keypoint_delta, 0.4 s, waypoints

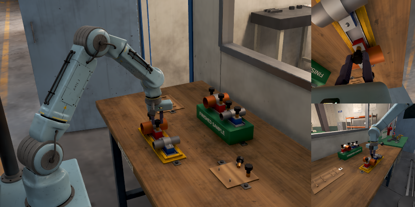R -42 677 1324, 0 100 0, -98 0 -18, 24. Base. Camera 774, -2 41 91, 100 6 0

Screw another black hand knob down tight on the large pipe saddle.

R502499511485500467520500531
